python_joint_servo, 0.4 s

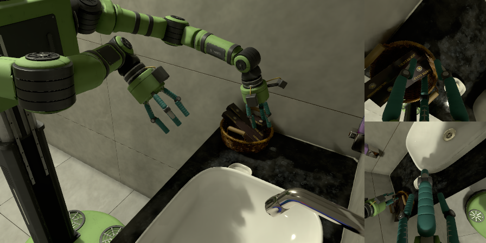R joints 91 -11 -100 104 -137 98 -54, 443 143 243, 75 5 -66, -10 -98 -19, 66. L joints 56 59 -61 71 -116 66 82, 577 472 108, 33 11 -94, 90 -34 28, 43. Torso joints 786. Camera 789 -384 672, -44 70 -56, 84 54 2
right.servo_j([1.587, -0.186, -1.743, 1.818, -2.385, 1.718, -0.943])
right.gripper.move(0.066)
left.servo_j([0.980, 1.034, -1.056, 1.244, -2.019, 1.155, 1.438])
left.gripper.move(0.043)
torso.move(0.786)

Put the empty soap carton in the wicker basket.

right.servo_j([1.587, -0.186, -1.743, 1.820, -2.385, 1.719, -0.942])
left.servo_j([0.944, 0.973, -1.067, 1.138, -2.030, 1.081, 1.402])
left.gripper.move(0.038)
